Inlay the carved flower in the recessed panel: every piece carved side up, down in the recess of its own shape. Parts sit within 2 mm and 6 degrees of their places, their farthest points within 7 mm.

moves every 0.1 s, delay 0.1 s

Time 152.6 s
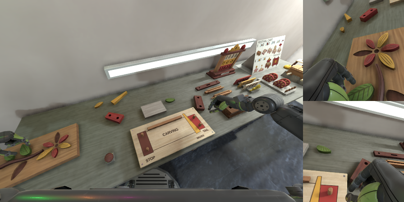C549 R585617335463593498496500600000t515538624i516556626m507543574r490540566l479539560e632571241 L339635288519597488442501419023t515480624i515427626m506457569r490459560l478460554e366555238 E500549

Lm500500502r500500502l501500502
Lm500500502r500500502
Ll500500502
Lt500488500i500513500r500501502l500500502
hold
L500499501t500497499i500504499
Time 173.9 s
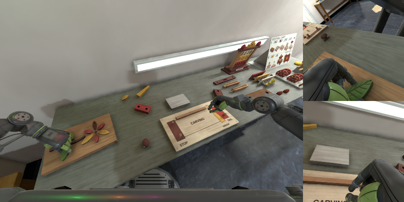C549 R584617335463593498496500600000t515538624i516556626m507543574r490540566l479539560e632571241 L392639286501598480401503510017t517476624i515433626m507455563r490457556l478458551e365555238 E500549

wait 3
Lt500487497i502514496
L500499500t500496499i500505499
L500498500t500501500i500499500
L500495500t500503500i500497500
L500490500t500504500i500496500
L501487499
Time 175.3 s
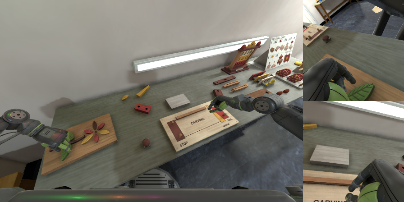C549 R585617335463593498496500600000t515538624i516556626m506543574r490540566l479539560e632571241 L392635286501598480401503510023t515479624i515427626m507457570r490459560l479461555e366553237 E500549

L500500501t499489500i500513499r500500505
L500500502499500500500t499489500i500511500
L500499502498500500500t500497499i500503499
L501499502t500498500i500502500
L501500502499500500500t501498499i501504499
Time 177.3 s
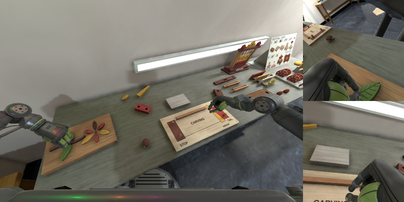C549 R585617335463593498496500600000t515538624i516556626m506543574r490540566l479539560e632571241 L392631290501597476401503510000t516463623i517444624m506457574r490460565l479461559e366556240 E500549

L500499500
hold
hold
hold
L502490502500498500500t500511500i499488500
L503483505500495500500t500513500i499487500
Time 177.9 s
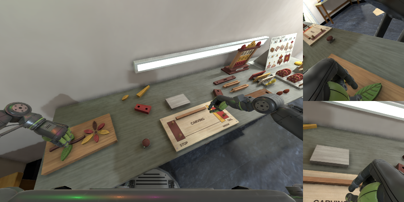C549 R585617335463593498496500600000t515538624i516556626m506543574r490540566l479539560e632570241 L392631290501597476401504510004t515467624i516440626m506456575r490460566l478461560e366556240 E500549

L506487511499491500500t500510500
L509494515498487500500
L510498519498484500500
L511499521498482500500
L512499521498482499500
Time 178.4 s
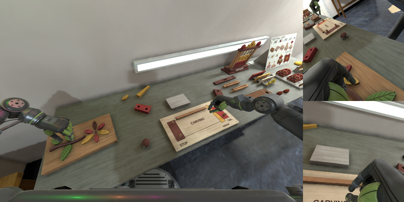C549 R585617335463593498496500600000t515538624i516556626m506543574r490540566l479539560e632571241 L396626297506597475401503490023t515479625i515427626m506456575r490460566l478461560e366556241 E500549

L512499520499482499500
L511499520499482499500
L511499520499482499500
L511499520499482499500
L511499520499482499500
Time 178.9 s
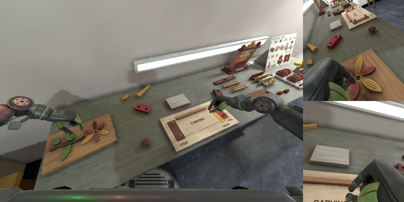C549 R585617335463593498496500600000t515538624i516556626m507543574r490540566l479539560e632571241 L403626308516596475410503456023t515479625i515427626m506456575r490460566l478461560e366557243 E500549

L511499520499482499500
L512499520498483499500
L512500520499483498500
L511500520499482498500
L511500519499482499500
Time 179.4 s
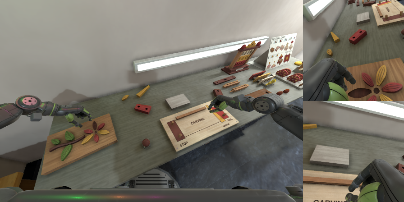C549 R584617335463593498496500600000t515538624i516556626m506543574r490540566l479539560e632571241 L410626320526594479430503429023t515479625i515427626m506456575r490460566l478461560e366559245 E500549

L511499519499482499500
L511499519499482499500
L512499520500482498500e500499507
L512499520500482498500e501499508
L511499519499482498500e502503509
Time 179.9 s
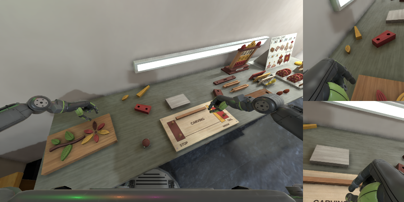C549 R584617335463593498496500600000t515538624i516556626m506543574r490540566l479539560e632571241 L416626331534593487458503409023t515479625i515427626m506456575r490460566l478461560e367560248 E500549

L512500518499482498500
L511499519500481498500
L512499519500481498500
L512499519500482498500
L512499519500482498500
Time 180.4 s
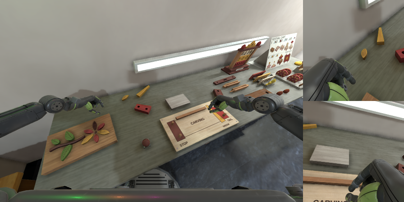C549 R584617335463593498496500600000t515538624i516556626m507543574r490540566l479539560e632571241 L423626343539592500492503400023t515479625i515427626m506456575r490460566l478461560e368562253 E500549

L511500519500481498500
L511500519500481498500
L511499520501482498500
L511499519501482498500
L511499519501481498500
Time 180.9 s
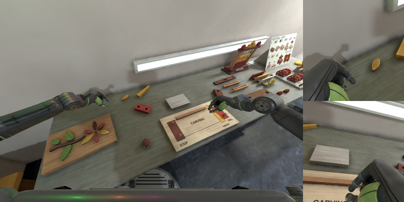C549 R584617335463593498496500600000t515538624i516556626m507543574r490540566l479539560e632571241 L430626354541590514526503403023t515479625i515427626m506456575r490460566l478461560e372568263 E500549

L512499519501481498500
L512500519501482499500
L512499519501482499500e519511527
L513499519501482498500e521511527
L513499519501482498500
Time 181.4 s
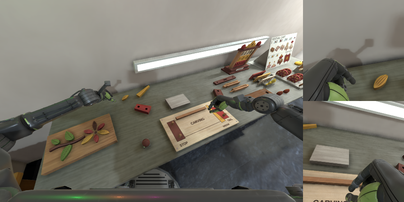C549 R584617335463593498496500600000t515538624i516556626m507543574r490540566l479539560e632571241 L436626366536589529558503418023t515479625i515427626m506456575r490460566l478461560e380576275 E500549

L512501518501482499500
L511506517501483499500
L510512515501486499500
L506517509501491500500
L502518503501496500500
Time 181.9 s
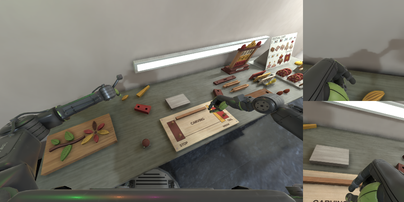C549 R584617335463593498496500600000t515538624i516556626m506543574r490540566l479539560e632570241 L443629376527587540580503441023t515479625i515427626m506456575r490460566l478461560e394584288 E500549

L500511500
L499503499
hold
hold
hold
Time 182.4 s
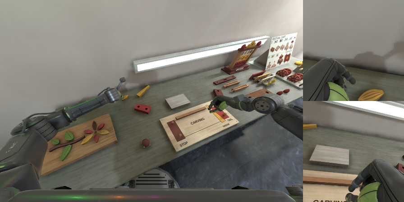C549 R584617335463593498496500600000t515538624i516556626m507543574r490540566l479539560e632570241 L443634377525587542582503444023t515479625i515427626m506456575r490460566l478461560e397587289 E500549

hold
hold
L498499498
hold
L499499499
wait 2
L503501504
L507504509
